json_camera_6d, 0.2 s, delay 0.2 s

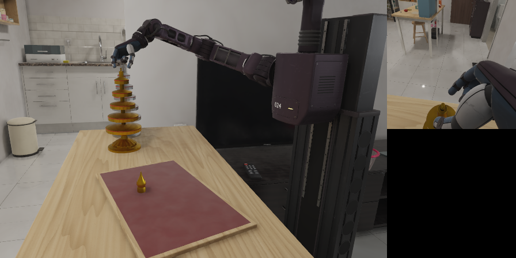R -257 -229 1023, -2 94 -33, -100 -2 -1, 24, tips 13 14 104, 13 64 106, 5 37 62, -9 34 55, -18 33 50. Base. Camera 372, 2 -96 -27
{"arm": {"position": [-0.257, -0.229, 1.023], "rotation": [0.017, -0.333, -0.943, -1.000, -0.022, -0.010], "gripper": 0.024, "thumb": [0.013, 0.014, 0.104], "index": [0.013, 0.064, 0.106], "middle": [0.005, 0.037, 0.062], "ring": [-0.009, 0.034, 0.055], "little": [-0.018, 0.033, 0.050]}, "base": [0.000, 0.000, 0.000]}

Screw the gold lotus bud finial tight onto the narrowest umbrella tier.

{"arm": {"position": [-0.248, -0.224, 0.957], "rotation": [0.019, -0.317, -0.948, -1.000, -0.025, -0.012], "gripper": 0.024, "thumb": [0.013, 0.014, 0.104], "index": [0.013, 0.065, 0.106], "middle": [0.005, 0.036, 0.062], "ring": [-0.009, 0.034, 0.054], "little": [-0.018, 0.033, 0.050]}, "base": [0.000, 0.000, 0.000]}
